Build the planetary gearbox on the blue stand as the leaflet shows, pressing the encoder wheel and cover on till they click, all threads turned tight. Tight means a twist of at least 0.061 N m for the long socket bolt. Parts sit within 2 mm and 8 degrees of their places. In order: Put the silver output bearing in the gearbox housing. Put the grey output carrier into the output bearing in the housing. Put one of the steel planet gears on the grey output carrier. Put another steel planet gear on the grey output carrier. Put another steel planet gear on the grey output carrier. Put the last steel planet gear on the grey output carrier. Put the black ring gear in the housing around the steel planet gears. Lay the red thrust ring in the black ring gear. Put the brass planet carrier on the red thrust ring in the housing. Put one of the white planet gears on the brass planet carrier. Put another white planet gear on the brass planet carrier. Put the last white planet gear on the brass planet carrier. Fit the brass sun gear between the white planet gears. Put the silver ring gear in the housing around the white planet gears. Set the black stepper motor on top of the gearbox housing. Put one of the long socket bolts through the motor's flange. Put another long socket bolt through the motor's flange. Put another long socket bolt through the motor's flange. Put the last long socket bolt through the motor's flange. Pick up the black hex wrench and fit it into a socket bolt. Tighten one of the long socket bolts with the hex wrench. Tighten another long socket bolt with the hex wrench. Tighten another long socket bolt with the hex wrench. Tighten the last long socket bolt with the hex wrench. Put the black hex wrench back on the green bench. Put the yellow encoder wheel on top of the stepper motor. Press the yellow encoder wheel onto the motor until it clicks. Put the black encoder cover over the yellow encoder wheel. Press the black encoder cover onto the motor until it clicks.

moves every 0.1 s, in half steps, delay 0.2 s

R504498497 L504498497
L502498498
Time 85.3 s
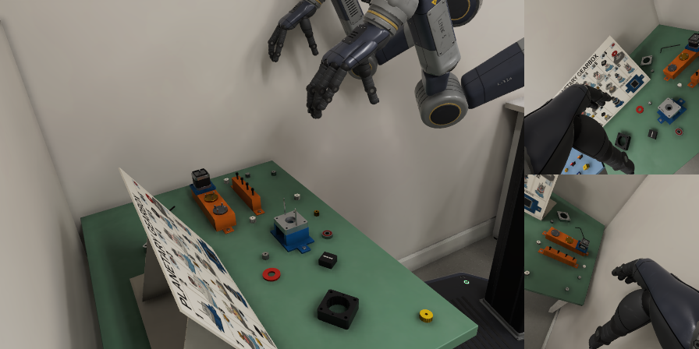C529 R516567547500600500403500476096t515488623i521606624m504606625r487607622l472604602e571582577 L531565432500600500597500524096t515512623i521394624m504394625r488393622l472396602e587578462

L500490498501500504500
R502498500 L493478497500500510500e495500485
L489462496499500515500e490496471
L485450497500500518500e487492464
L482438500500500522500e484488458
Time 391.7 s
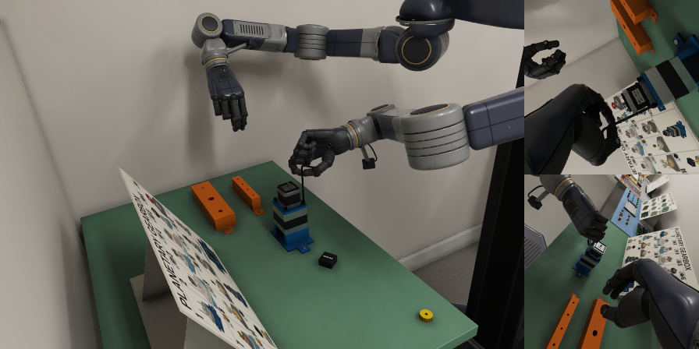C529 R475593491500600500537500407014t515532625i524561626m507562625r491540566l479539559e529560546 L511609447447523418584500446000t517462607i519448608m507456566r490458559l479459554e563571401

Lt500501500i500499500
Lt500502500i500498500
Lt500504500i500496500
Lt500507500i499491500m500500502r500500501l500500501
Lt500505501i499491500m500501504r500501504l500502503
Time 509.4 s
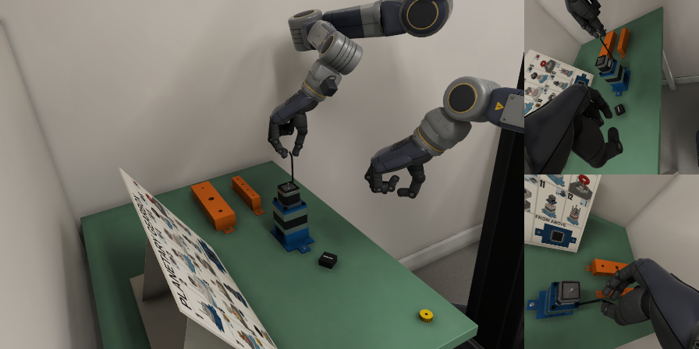C529 R507602465500600500400500499009t515535625i524559626m506559625r490540566l479539560e526550540 L553610420500600500588500452006t517468606i518437608m507457574r490460566l479461559e615559339

R504494501500408498500
R502498502498420498500e542464539
R502498502498426500500
R502496502498428500500
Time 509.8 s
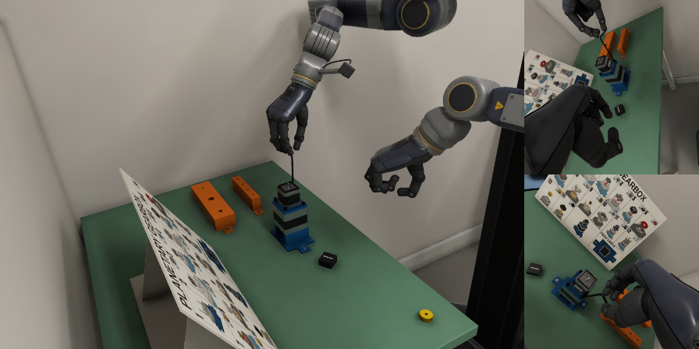C529 R508600465501600501426501433010t515534624i524559626m506559625r490540566l479539560e540543559 L553610421500600500588500452006t517468606i518437608m507457574r490460566l479461559e615559339

R500496502498430500500
R500498502498430500500e497554494
R503500504498426500500
R503500504500414500500
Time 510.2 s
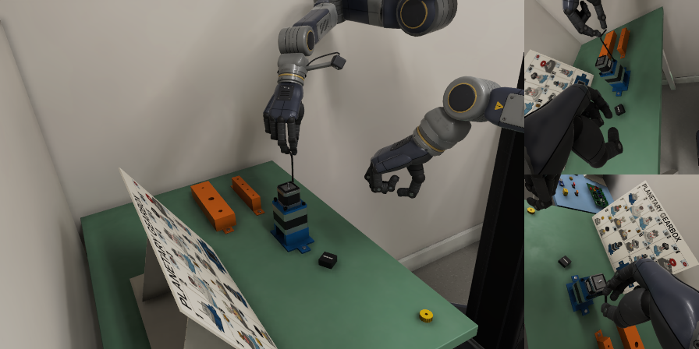C529 R508600466500600501470501405010t515534624i524559626m506559625r490540566l479539560e544539562 L553610420500600500588500452006t517468606i518437608m507457574r490460566l479461559e615559339

R501498504500402500500
R500498502500392500500e436512433
R500500502502386500500
R500498502502384500500e427484406
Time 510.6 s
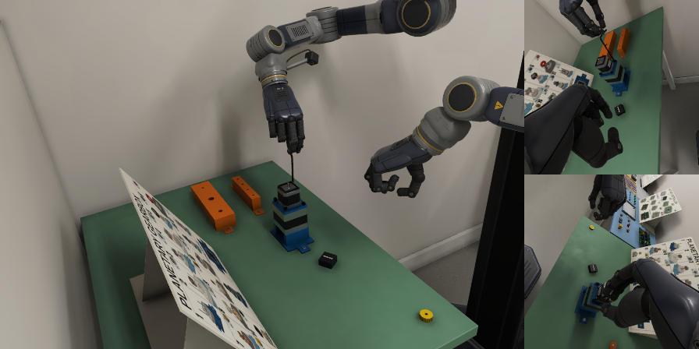C529 R508600467500600500535500407010t515534624i524559626m506559625r490540566l479539560e538551556 L552610421500600500588500452006t517468606i518437608m507457574r490460566l479461559e615559339

R500498502502384500500
R498498502502398502500e447478408
R498498500502418502500e464462430
R500498502502450502500e477460454
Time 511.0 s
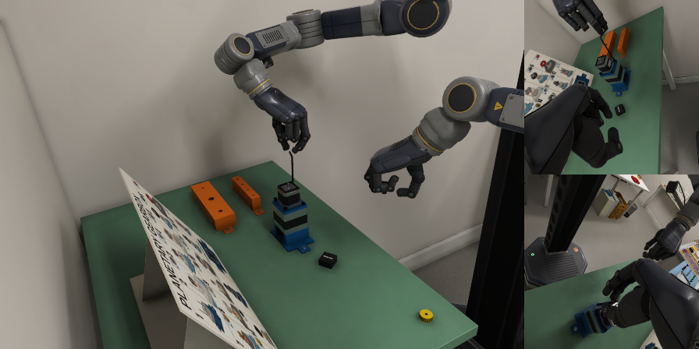C529 R507600467500600499594500465010t515534624i524559626m506559625r490540566l479539560e524549538 L552610420500600500588500452006t517468606i518437608m507457574r490460566l479461559e615559339

hold
R502500502500496500500
hold
hold
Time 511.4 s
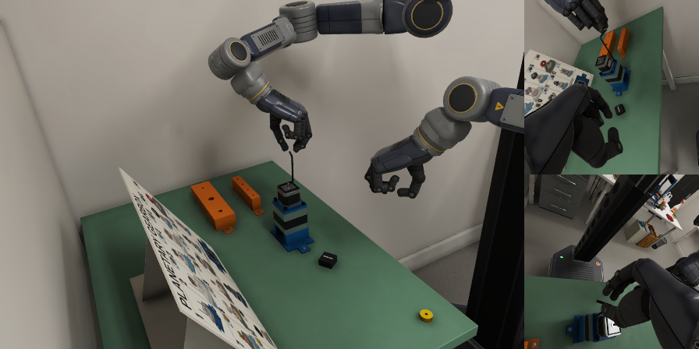C529 R507600467500600500600500495010t515534624i524559626m506559625r490540566l479539560e519543528 L553610420500600500588500452006t517468606i518437608m507457574r490460566l479461559e615560339

R500504500500494500500
R502510500500488500500
R502516500500490500500
R502518500500502502500
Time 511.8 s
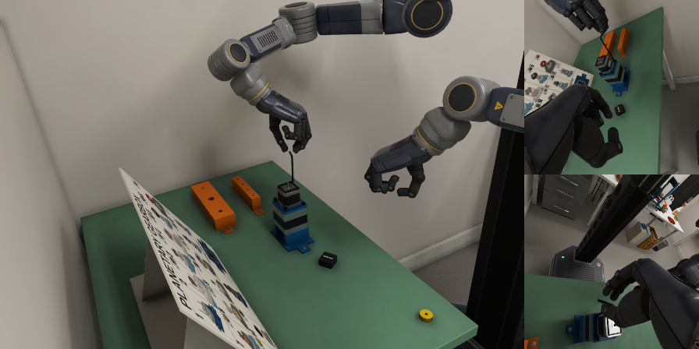C529 R507601467500600500600500499010t515534624i524559626m506559625r490540566l479539560e519543528 L553610420500600500588500452006t517468606i518437608m507457574r490460566l479461559e615559339

R502510500500530502500
R504502501500560500500e519508545
R510500500500588500500
R518500498500608500500e551514592
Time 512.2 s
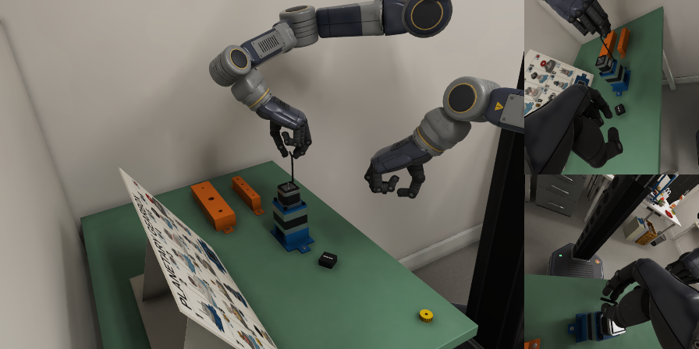C529 R507604467500600500599500486010t515534624i524559626m506559625r490540566l479539560e519546529 L552610420500600500588500452006t517468606i518437608m507457574r490460566l479461559e615559339

R523498493498616500500e564508599
R526498489498616502500e569498590
R525498483498610502500e563488573
R520496480498604500500e547462550
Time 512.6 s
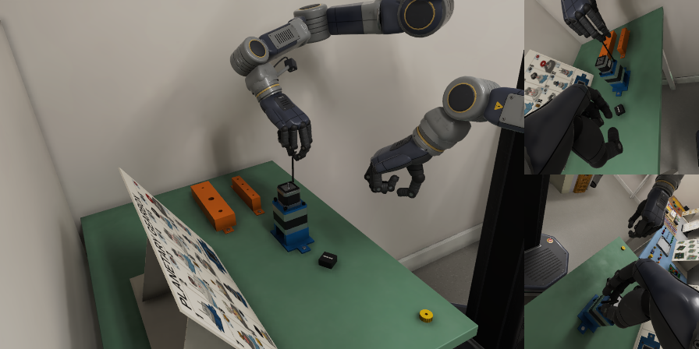C529 R510604466500600501559501419010t515534624i524559626m506559625r490540566l479539560e530547547 L553610421500600500588500452006t517468606i518437608m507457574r490460566l479461559e615559339

R514496479498590500500e526436529
R511498482498570500500t501500501e507430507
R507500484498560502500
R507500484500556502500e489460486
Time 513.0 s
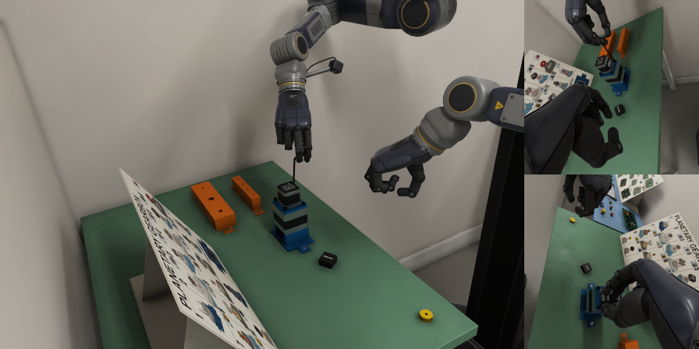C529 R514604462500600501491501400010t515534624i524559626m506560625r490540566l479539560e540539558 L553610421500600500588500452006t517468606i518437608m507457574r490460566l479461559e615559339

R507498484500556500500t501501500e485502487
R503498483498560500500e481530487
R499498484498562500500
R497498482500564500500t500502499
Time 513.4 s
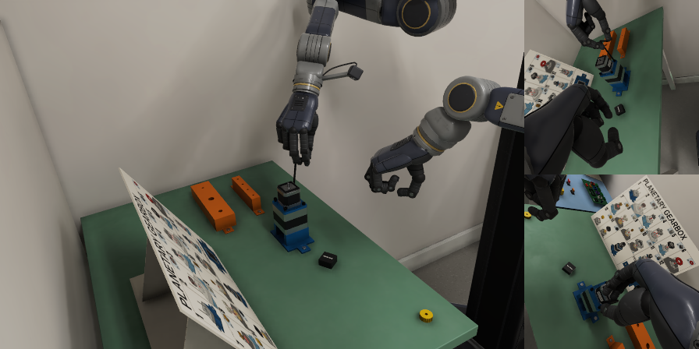C529 R515604458500600501451501413011t515534625i524559626m506560625r490540566l479539560e538531556 L553610420500600500588500452006t517468606i518437608m507457574r490460566l479461559e615559339

R492498481500576502500
R488500478500594502500e432550403
R482500479500606502500e427540380
R476498482500614502500e438538361
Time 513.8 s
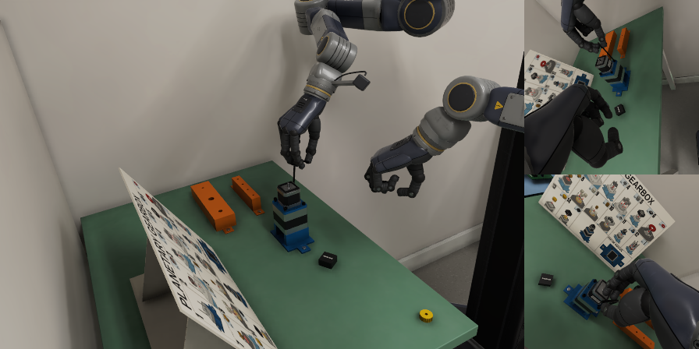C529 R513604455500600500413500450009t515535624i524559626m506560625r490540566l479539560e531541549 L552610421500600500588500452006t517468606i518437608m507457574r490460566l479461559e615559339

R477498488502610500500e454522370
R483500495502592500500e469484394
R487498498502550502500t500500499e482462440
R496494501502490500500e496458503
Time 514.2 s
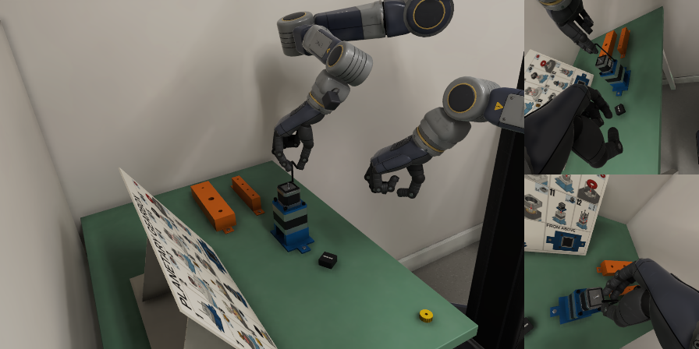C529 R508604451500600499404500528009t515535624i524559626m506560625r490540566l479539560e518549523 L552610420500600500588500452006t517468606i518437608m507457574r490460566l479461559e615559339

R502490502502438500500
R505482503500404500500t500500501e528462599
R507480503500390498500e543460616
R507486505500392500500e553466614
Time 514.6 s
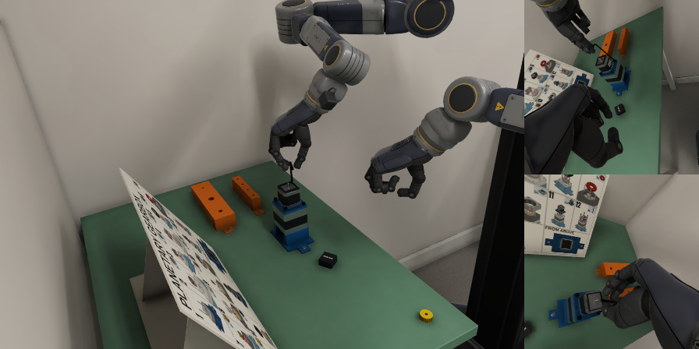C529 R507603451500600501401500511009t515535623i524559626m506559625r490540566l479539560e517541521 L553610420500600500588500452006t517468606i518437608m507457574r490460566l479461559e615559339

R507494503498400500500e555474593
R504496501498414500500
R502496502500426500500
R502496502500432500500
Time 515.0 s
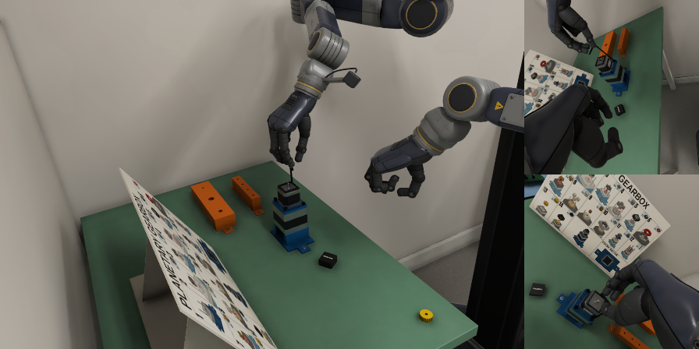C529 R508601452500600501421501438009t515535625i524559626m506559625r490540566l479539560e527533543 L553610421500600500588500452006t517468606i518437608m507457574r490460566l479461559e615559339

R502498502498436498500e513490516
R500498502498438498500e506504509
R501500504498438500500
R500498502498436500500e496558503
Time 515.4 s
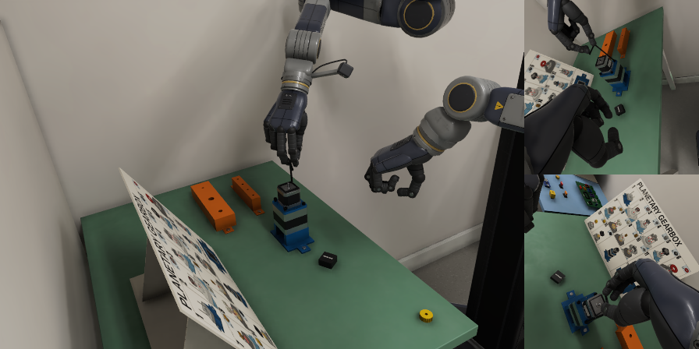C529 R508600452500600501461501408009t515535625i524559626m506559625r490540566l479539560e532529550 L553610420500600500588500452006t517468606i518437608m507457574r490460566l479461559e615559339

R502498502500426500500
R503498504500412500500e473556465
R503500504500402500500
R500500502500392500500e452530422
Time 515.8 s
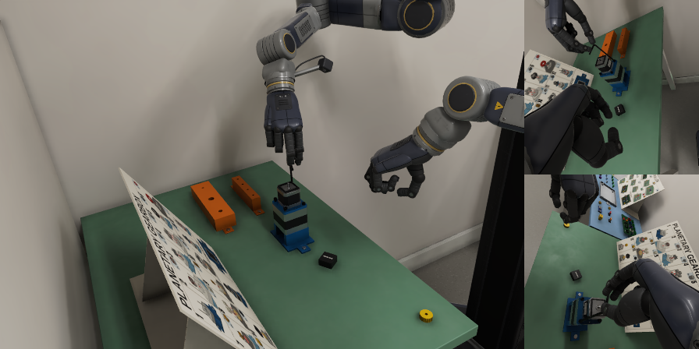C529 R508600452500600501512501401009t515535625i524559626m506559625r490540566l479539560e531539550 L553610421500600500588500452006t517468606i518437608m507457574r490460566l479461559e615560339

R500500502500386500500e446508403
R500498502502382500500
R500498502502388502500e458492390
R500498502502408502500
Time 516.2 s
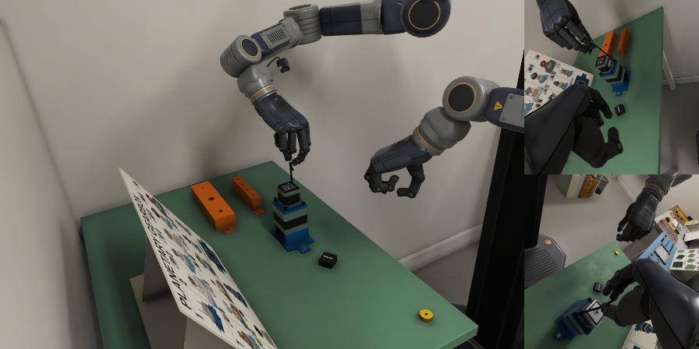C529 R507600453500600499580500440009t515535625i524559626m506559625r490540566l479539560e522546535 L552610420500600500588500452006t517468606i518437608m507457574r490460566l479461559e615559339

R498498502502434502500e483488432
R500498502502466502500
hold
hold
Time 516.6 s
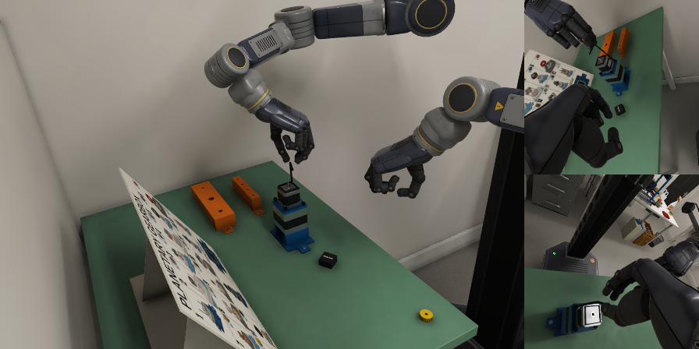C529 R507600453500600500600500497009t515535625i524559626m506559625r490540566l479539560e516544517 L553610420500600500588500452006t517468606i518437608m507457574r490460566l479461559e615559339

R500500502500500500500
hold
hold
R502504500500498500500
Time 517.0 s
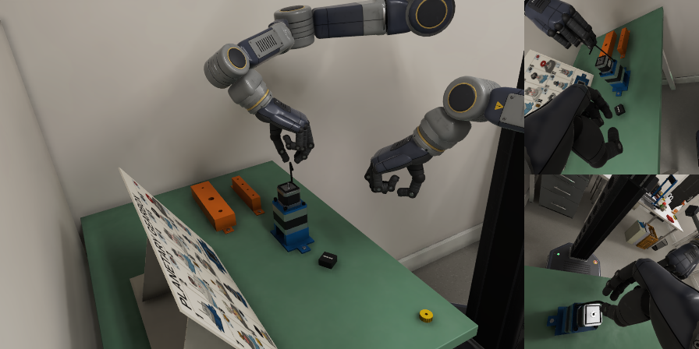C529 R507600453500600500600500498009t515535625i524559626m506559625r490540566l479539560e516544516 L553610420500600500588500452006t517468606i518437608m507457574r490460566l479461559e615559339

R502510500500496500500
R502516500
R502518500500504502500
R502510502500528502500e504506522
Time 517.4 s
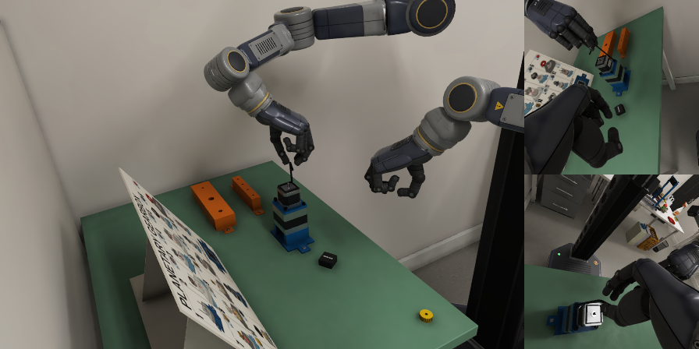C529 R507602453500600500600500500009t515535625i524559626m506559625r490540566l479539560e516544515 L553610420500600500588500452006t517468606i518437608m507457574r490460566l479461559e615559339

R504502501500558500500e512506551
R502498502498588500500
R494498503498608500500e533512593
R487498505498618500500
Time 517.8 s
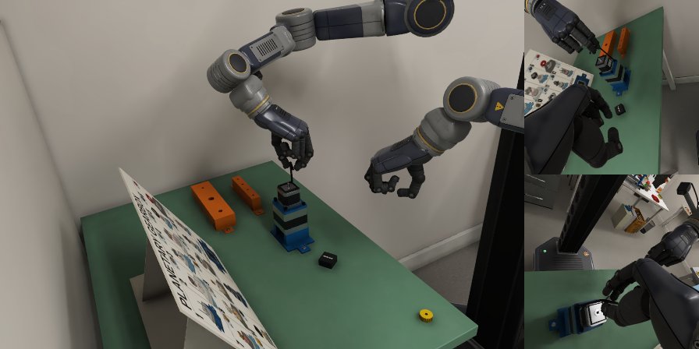C529 R507604453500600501596501470009t515535625i524559626m506559625r490540566l479539560e517546520 L553610420500600500588500452006t517468606i518437608m507457574r490460566l479461559e615559339

R483498507498618500500e550494596
R482498510498614500500e549478584
R484498513500610500500t500500499e546464570
R491498514498594500500e534442548
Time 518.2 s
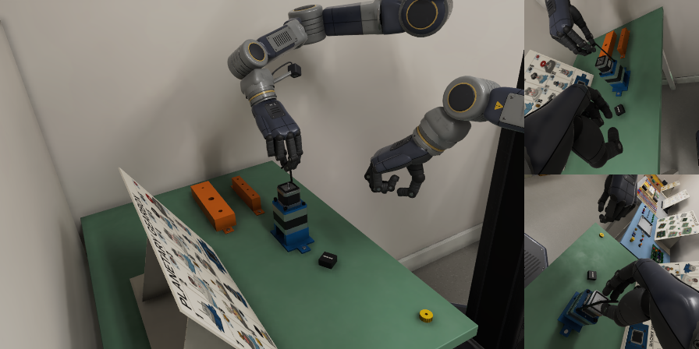C529 R504604454500600501539501408010t515535625i524559626m506559625r490540566l479539560e526547541 L553610421500600500588500452006t517468606i518437608m507457574r490460566l479461559e615559339

R496498511498574502500e521428526
R498498511500562502500e512424508
R498498511500560500500e507424496
R500500512500560500500e506456499
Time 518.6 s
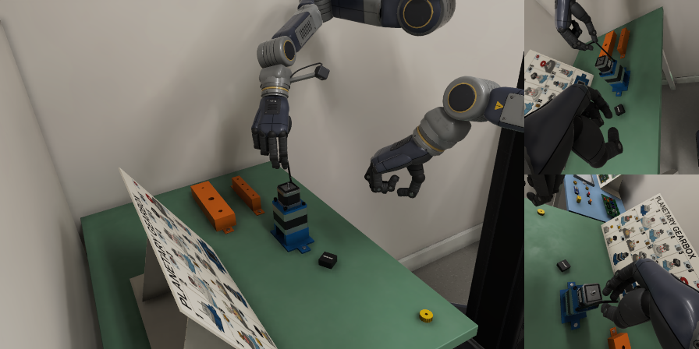C529 R501604457500600501476501403010t515534624i524559626m506559625r490540566l479539560e533535552 L553610421500600500588500452006t517468606i518437608m507457574r490460566l479461559e615559339

R504500511500558500500e504516509
R504498511500558500500t500500501e500546512
R500498512500560502500e492540500
R503500514500572502500e483538487
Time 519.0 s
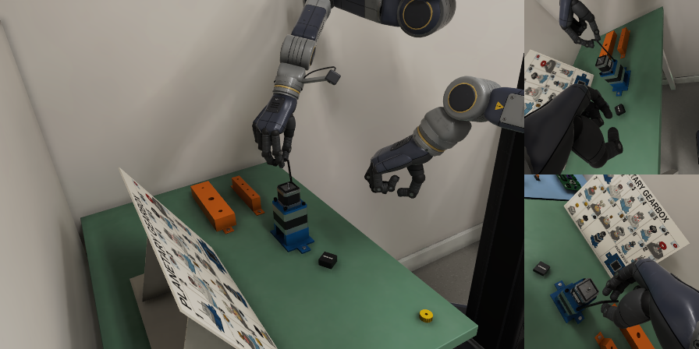C529 R501604459501600501437501422010t515534624i524559626m506559625r490540566l479539560e535528552 L553610420500600500588500452006t517468606i518437608m507457574r490460566l479461559e615559339

R509498515500586502500t500501500e467536468
R513498514500596500500e452536442
R517496513500608500500e441532416
R521502512502608500500e441540399
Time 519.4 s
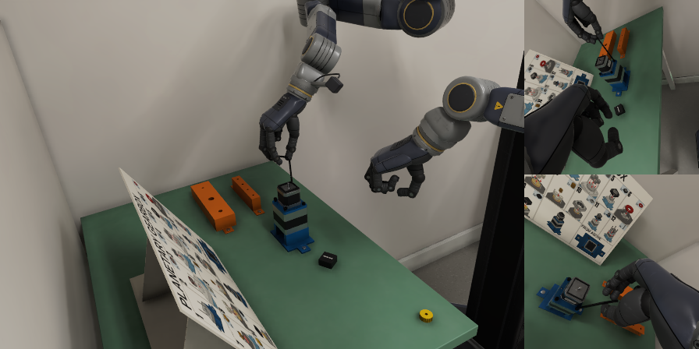C529 R502604463500600500405500469011t515533625i524559626m506559625r490540566l479539560e532537550 L552609421500600500588500452006t517468606i518437608m507457574r490460566l479461559e615559339

R518498507502594502500t501501499e452524403
R517498505502556502500t501502499e471492436
R513496502502496500500e496474493
R507492503502442498500e522476551
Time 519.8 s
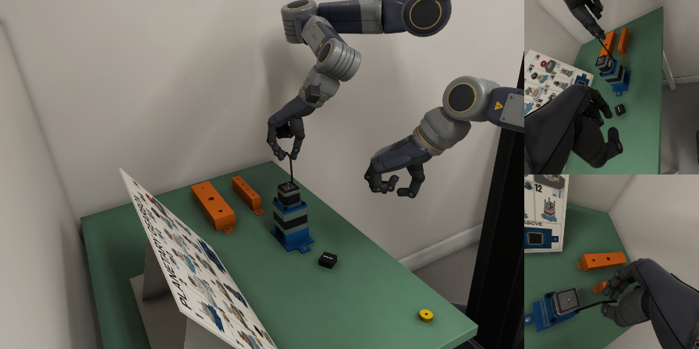C529 R505604464499600499408500539010t515534624i524559626m506559625r490540566l479539560e521543533 L552610420500600500588500452006t517468606i518437608m507457574r490460566l479461559e615559339

R507484503502406498500e550468596
R507482503500392500500t500499500e570464607
R507486503500396500500e574462596
R506492501500402500500e570462576
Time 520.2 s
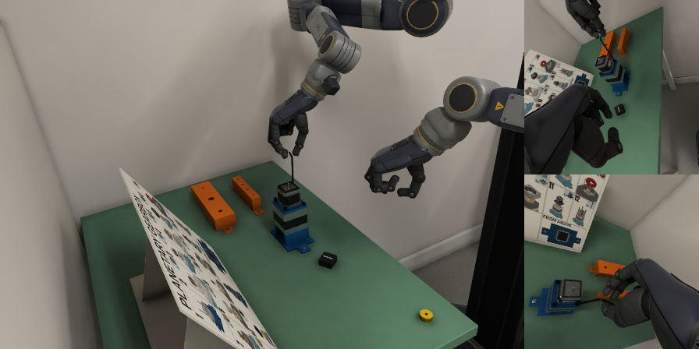C529 R507602465500600500400500493009t515535624i524559626m506559625r490540566l479539560e525537541 L553610420500600500588500452006t517468606i518437608m507457574r490460566l479461559e615559339

R504494499498416500500e554462548
R504498501498434500500
R502496502498442500500
R502498502498444500500e513466502
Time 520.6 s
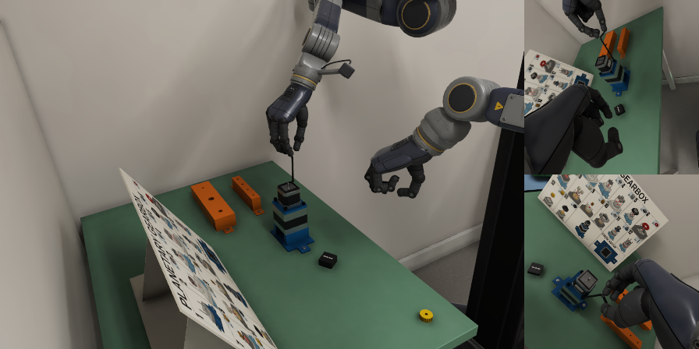C529 R508600465500600501426501433010t515534624i524559626m506559625r490540566l479539560e539529557 L553610420500600500588500452006t517468606i518437608m507457574r490460566l479461559e615560339

R500498502498444500500
R500498502500444500500
R502498502500442500500
R502498502498440500500
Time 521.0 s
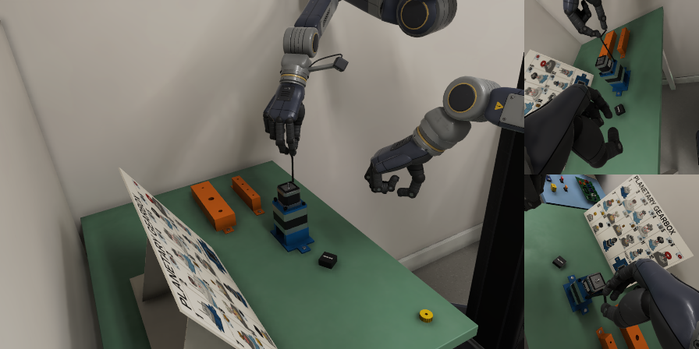C529 R508600465500600501460501408010t515534624i524559626m506559625r490540566l479539560e542524559 L553610420500600500588500452006t517468606i518437608m507457574r490460566l479461559e615559339

R503500504500428500500e477568486
R503500504502408500500e458556463
R502498502500394500500e441542440
R500498502500386500500e432524422
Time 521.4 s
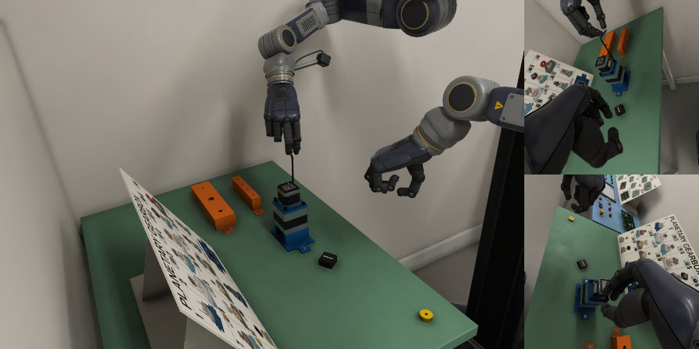C529 R508600466500600501510501400010t515534624i524559626m506559625r490540566l479539560e541538559 L553610421500600500588500452006t517468606i518437608m507457574r490460566l479461559e615559339

R498500502502384500500e429506408
R498500502502382500500
R498498502502390502500e447490405
R500498502502410502500
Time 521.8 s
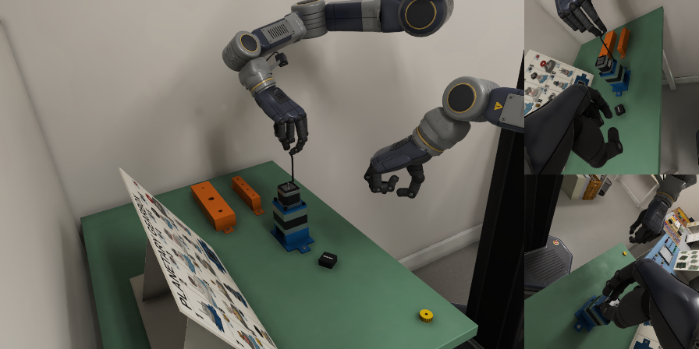C529 R507600467500600500581500441010t515534624i524559626m506559625r490540566l479539560e528544545 L552610420500600500588500452006t517468606i518437608m507457574r490460566l479461559e615559339

R500498502502438502500e474486442
R500500502502470502500
hold
R502498502
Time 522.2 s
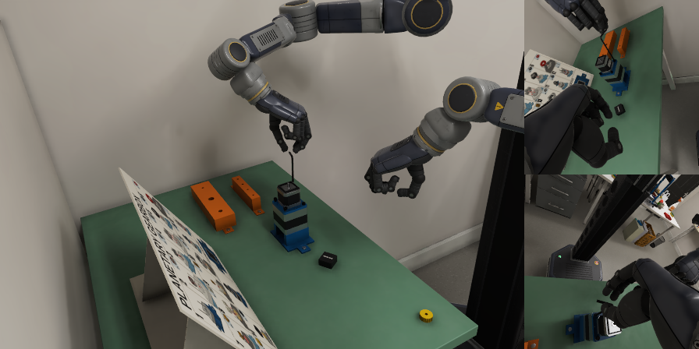C529 R507600467500600500600500496010t515534624i524559626m506559625r490540566l479539560e519542529 L553610420500600500588500452006t517468606i518437608m507457574r490460566l479461559e615559339

R502498500500500500500
hold
hold
R502506502500492500500
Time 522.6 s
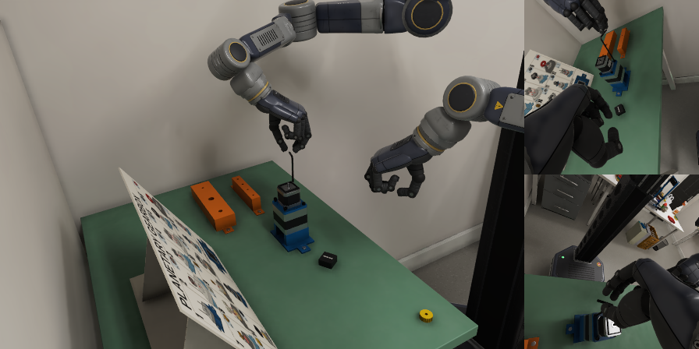C529 R507600467500600500600500497010t515534624i524559626m506559625r490540566l479539560e519542528 L553610421500600500588500452006t517468606i518437608m507457574r490460566l479461559e615559339

R504512501500484500500
R504516499500488500500
R502516500500500500500
R500510500500530502500e505506515
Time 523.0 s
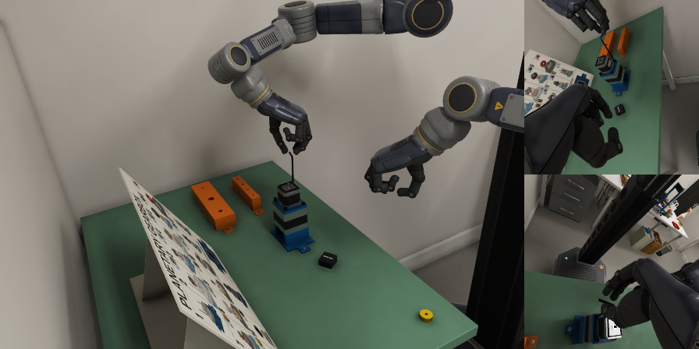C529 R507602467500600500600500504010t515534624i524559626m506559625r490540566l479539560e518542526 L553610420500600500588500452006t517468606i518437608m507457574r490460566l479461559e615559339

R502502502500560502500e517506544
R510498500498588500500
R518500498498608500500e549514592
R524500495500616500500e562504600
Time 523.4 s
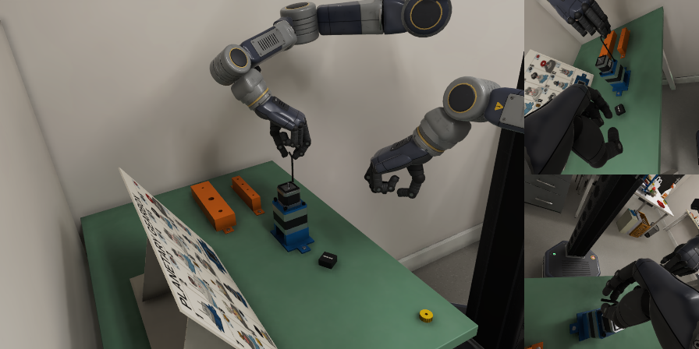C529 R507604467500600501597501474010t515534624i524559626m506559625r490540566l479539560e520544531 L552610420500600500588500452006t517468606i518437608m507457574r490460566l479461559e615559339

R527498491500616500500e567496591
R525498483498610500500e564486577
R522498479498600502500t500501500e549470553
R517496480498586502500e528438527
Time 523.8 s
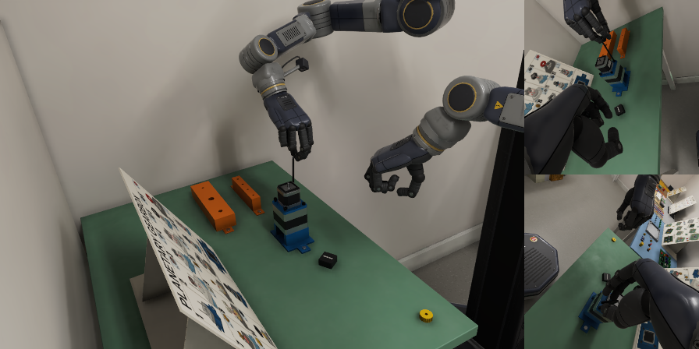C529 R511604465500600501544501410010t515534624i524559626m506559625r490540566l479539560e533545551 L553610421500600500588500452006t517468606i518437608m507457574r490460566l479461559e615559339

R511498482498566500500e510426508
R506500487498554500500e498430490
R506500487500550502500
R506498487500548500500t500501501e487446476
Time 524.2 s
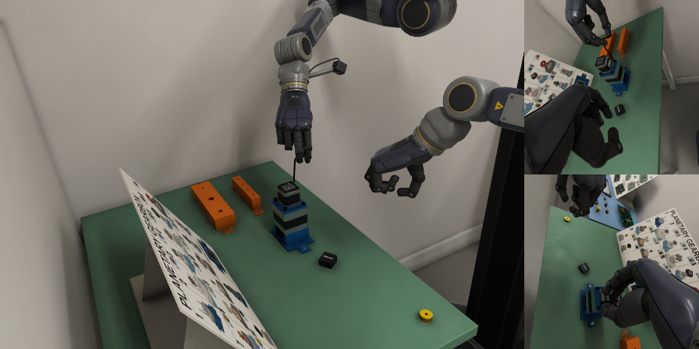C529 R514604461500600501486501401010t515534624i524559626m506559625r490540566l479539560e539534558 L553610420500600500588500452006t517468606i518437608m507457574r490460566l479461559e615559339

R507498486498550500500e490504492
R503498485498554500500e488560502
R497498486500558500500e478572490
R495498487500560500500t500501499
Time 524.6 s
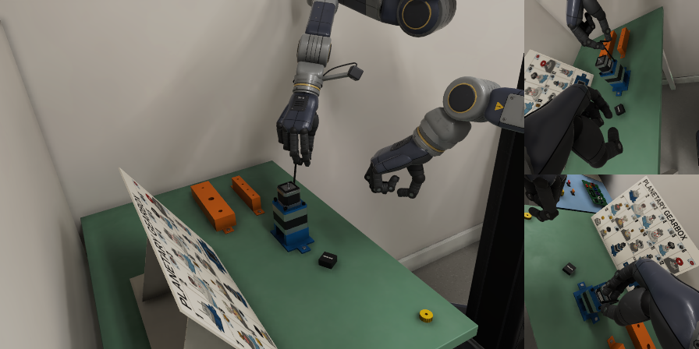C529 R515604458500600501451501413010t515534625i524559626m506560625r490540566l479539560e537525555 L553610420500600500588500452006t517468606i518437608m507457574r490460566l479461559e615559339

R492498481500572502500
R489500478500588502500e436552411
R484500479500602502500e429542386
R478498482502612502500e435544364
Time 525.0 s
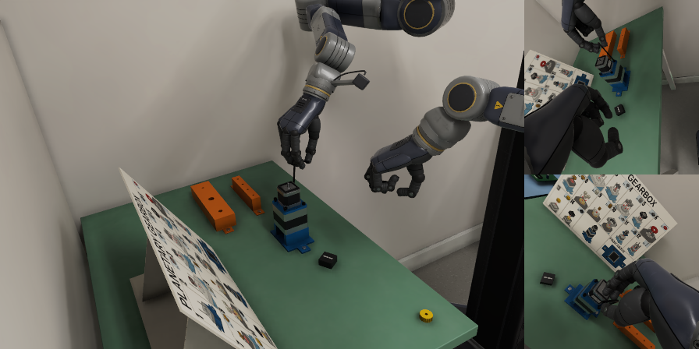C529 R513604455501600500415500447010t515535625i524559626m506560625r490540566l479539560e531539549 L553610421500600500588500452006t517468606i518437608m507457574r490460566l479461559e615559339

R477498486502610500500e452538369
R482500493502594500500e468504390
R487498498502556502500e480462431
R496494501502496502500t501500500e494448491
